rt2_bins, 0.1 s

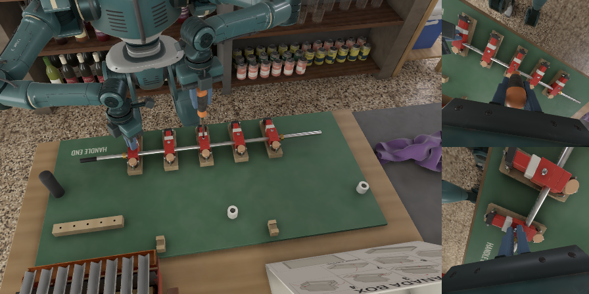R 406 -109 890, 0 0 -100, 88 47 0, 8. L 436 111 1037, 0 0 -100, -12 99 0, 29. Base. Camera 1068 -27 1655, -59 18 -79, 29 96 0

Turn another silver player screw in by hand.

0 127 129 128 128 128 84 255 128 128 128 128 127 83 255 128 128 128
